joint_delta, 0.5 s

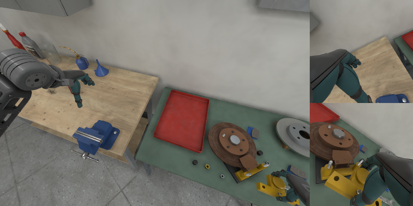R joints -47 33 42 129 42 -62 14, 313 -519 129, 0 1 -100, 95 -32 -1, 75, tips 15 4 125, 24 94 126, 7 94 125, -10 43 56. L joints 58 58 -36 112 59 -92 37, 557 308 397, 0 0 -100, -100 0 0, 96, tips 15 12 123, 21 -106 124, 4 -106 125, -13 -107 122. Torso joints 441. Base. Camera 234 5 778, 61 4 -79, 7 -100 0

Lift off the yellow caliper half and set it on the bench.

R574399377422265542638485t502538495i499481500m500480498r500500500 L500499499500499500501500 B500500500
